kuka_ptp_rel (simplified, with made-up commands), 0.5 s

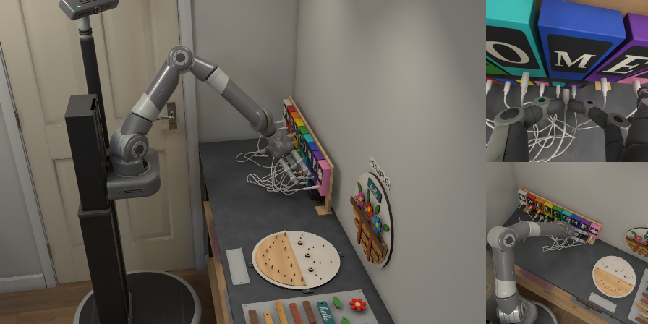R joints -39 40 -48 107 61 24 30, 739 -7 978, 55 -9 -83, 0 -99 10, 4, tips 0 -16 158, 30 123 159, 0 11 161, -30 122 159. Torso joints 764. Base. Camera 215 -1890 2144, 13 85 -50, 99 -16 -1

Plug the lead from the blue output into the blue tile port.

PTP_REL {A1 0.27, A2 1.38, A3 -0.48, A4 -2.05, A5 -1.14, A6 1.43, A7 1.19}
GRIP(0.0)
